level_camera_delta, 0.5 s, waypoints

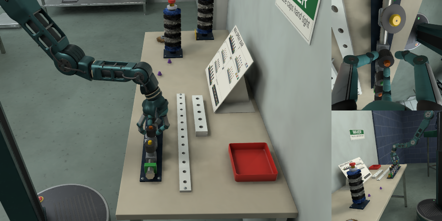R -84 785 985, -20 98 8, -91 -21 37, 45, tips 0 -31 152, 27 15 152, -27 15 153. Base. Camera 895, -2 58 81, 100 3 0

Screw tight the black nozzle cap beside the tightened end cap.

R500502500500504500488t500501500i494497500m508495500 B501500500
